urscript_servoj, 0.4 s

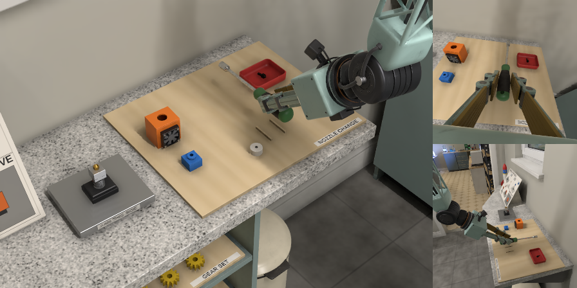R joints 54 39 131 -136 41 -9, 351 -712 105, -3 -74 -67, -100 4 0, 32. Torso joints 146. Base. Camera 1123 78 1053, -44 -56 -70, -78 62 -1
servoj([0.9493, 0.6854, 2.2903, -2.3679, 0.7080, -0.1568])
rq_move(208)
set_torso([0.146])
set_base([0.000, 0.000, 0.0000])

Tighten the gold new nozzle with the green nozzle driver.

servoj([0.9074, 0.6834, 2.2442, -2.2099, 0.7033, -0.2076])
rq_move(255)
